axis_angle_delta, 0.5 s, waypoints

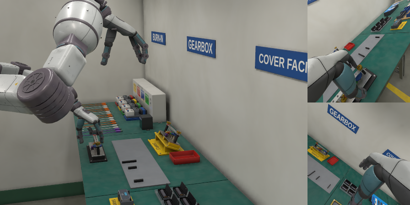R 631 -290 538, 0 0 -100, 100 0 0, 119, tips 21 -14 152, 30 130 154, 6 130 155. L 568 172 99, 1 -4 -100, -85 52 -3, 54, tips 21 -11 153, 19 -116 154, 9 -54 93. Base. Camera 267 -1654 691, 32 92 -22, 94 -34 -2

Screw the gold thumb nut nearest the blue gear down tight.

right position: 0.0 0.0 0.0
left position: 0.2 -0.4 0.0; rotation: 0.65 -0.42 -0.63 0.1; gripper: 4.9; thumb: 0.0 0.0 0.0; index: 0.2 1.2 0.1; middle: 0.0 0.0 0.0
